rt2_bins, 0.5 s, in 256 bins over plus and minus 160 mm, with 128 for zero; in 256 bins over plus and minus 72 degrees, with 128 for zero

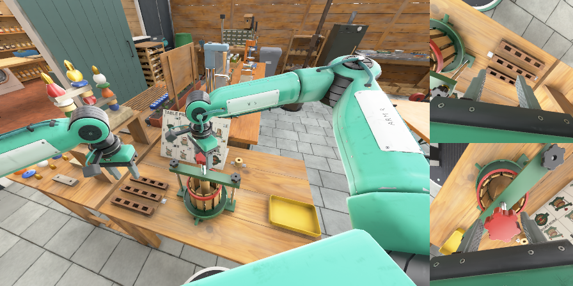R 484 -60 304, -1 0 -100, 92 39 -1, 64. L 483 201 293, 1 0 -100, 20 98 0, 51. Base. Camera 137 -19 698, 72 -18 -67, -23 -97 0

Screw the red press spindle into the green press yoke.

0 128 128 128 128 128 219 107 128 128 128 128 128 128 136 128 128 128
